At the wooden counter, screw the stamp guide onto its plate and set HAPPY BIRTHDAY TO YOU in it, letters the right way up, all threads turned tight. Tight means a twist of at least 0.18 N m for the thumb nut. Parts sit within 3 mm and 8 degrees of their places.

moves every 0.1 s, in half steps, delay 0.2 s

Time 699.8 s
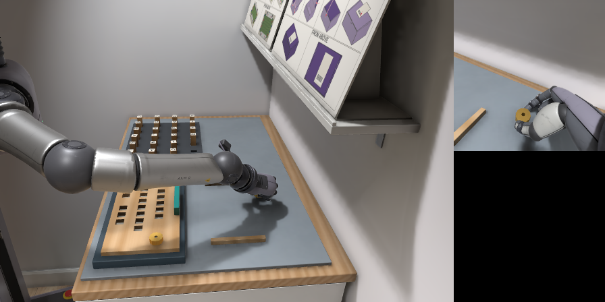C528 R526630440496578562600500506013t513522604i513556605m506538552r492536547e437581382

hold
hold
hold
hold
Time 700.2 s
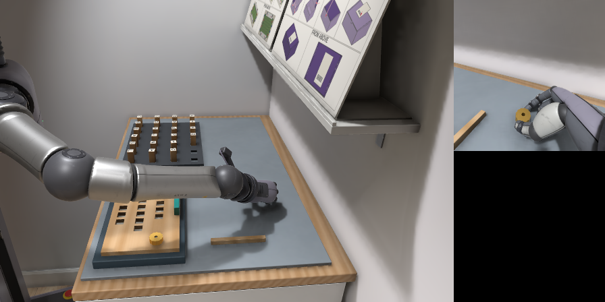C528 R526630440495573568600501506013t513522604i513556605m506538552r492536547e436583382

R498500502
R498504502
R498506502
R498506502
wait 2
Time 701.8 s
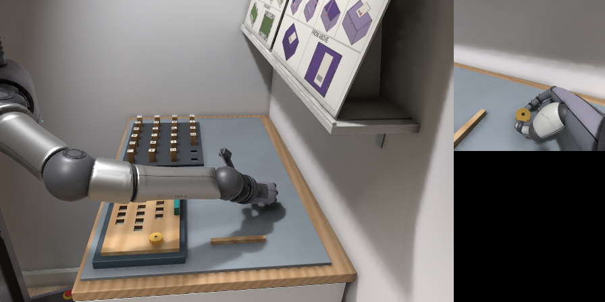C528 R525631440496573568600500506013t513521604i513556605m506538552r492536547e436583382

Rt500497500i500503500
R500498502498500500500t500494500i500506500m500500502r500500501
R500496502494494499500t500494500i500507500m500499505r500499504
R499494504490486498500r500498505
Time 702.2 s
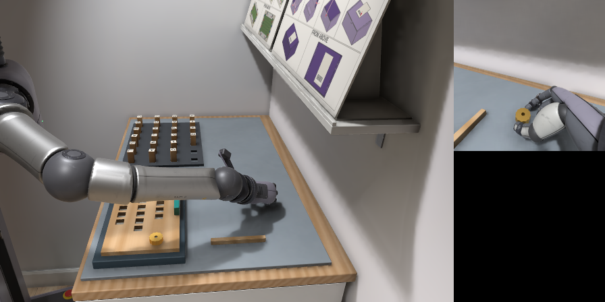C528 R525631440496574568600500506021t513516604i513562605m506538554r492536548e436583382

R499492504482474497500m500500505r500498505
R501490504473462495500m500500505r500499504
R501490506467454492500r500500503
R500492508463448489500m500499503
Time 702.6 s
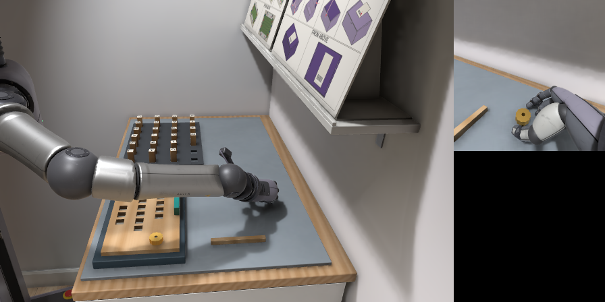C528 R525631440487581557597499523026t513513604i513566605m506537560r492533554e438583385

R500492508464446485500
R498494508465446483500
R498494508467446479500
R497496507468446477500
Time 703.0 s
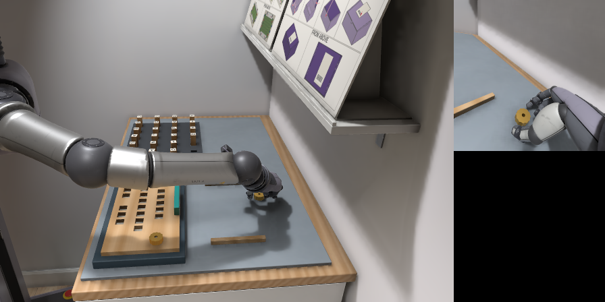C528 R526630441481591537587499549025t513513604i513566605m506536562r492534555e443581393

R497498507470446476500
R495498507471448472500
R493502507475448471500
R493504505479452471500
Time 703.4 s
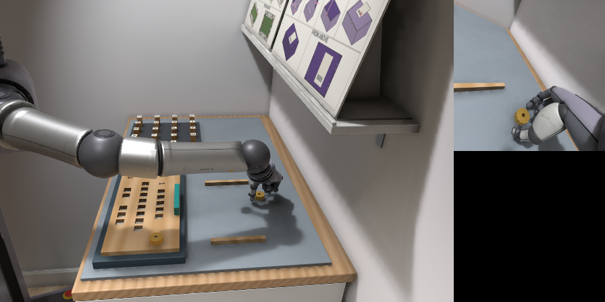C528 R526630441486598514567499574025t513513604i513566605m506536562r492534555e446580398

R493504503484460477500
R495502503489472484500e498508500
R496500501494484491500
R498500502
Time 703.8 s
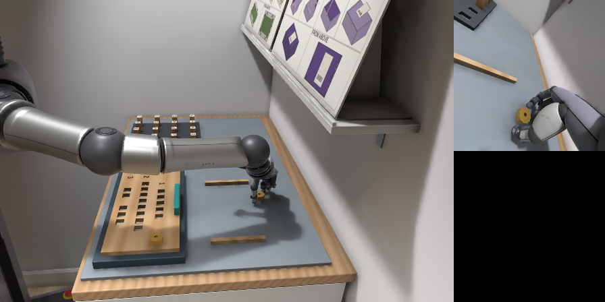C528 R525631441499600501547500588025t513513604i513566605m506536562r492534555e446580399

hold
hold
hold
Rt500505500i500495500
hold
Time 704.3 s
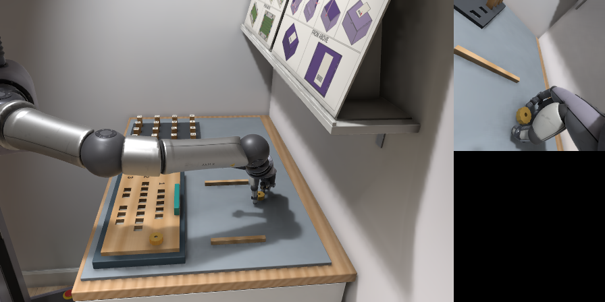C528 R525632441500600500544500590025t513513604i513566605m506536562r492534555e446581399

Ri500495500
R500496502t500504500i500495500
Ri500495500
Rt500503500i500495500
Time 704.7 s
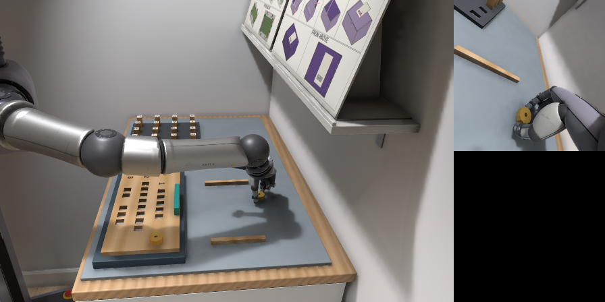C528 R525631441500600500544500590016t513519604i513559605m506536562r492534555e446581399

R498498502t500503500i500495500
R498496502t499500500i500499500
R498484502t500504499i501495498m500500499
R498468502t500509498i501491497m500500497r500500498
R496444501t501511497i501490497
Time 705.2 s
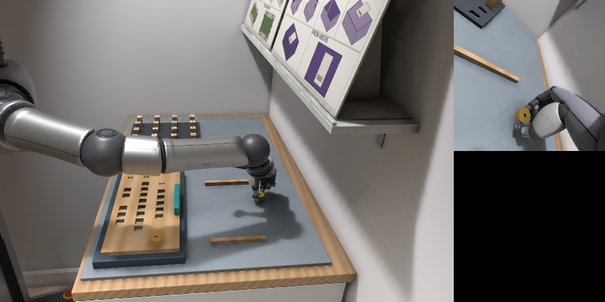C528 R526631441500600500544500590014t513519604i513556605m506536562r492534555e447581399

R496424501m500500497r500500497
R496412501t501511498i501490498m500500497
R498416502r500500498
R498438502m500500497r500500498
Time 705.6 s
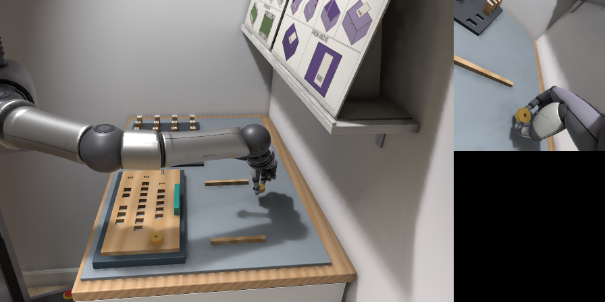C528 R525622441500600500544500590013t513521604i513556605m506536559r492534552e446576398

R498462502
Rm500500497r500500498
hold
Rm500501498r500501498
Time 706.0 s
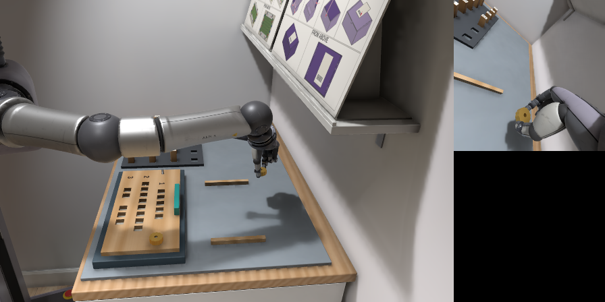C528 R525612441500600500544500590013t513521604i512556605m506537555r492534550e446572399

hold
hold
Rr500501499 B498504498
B493515492
B486529484
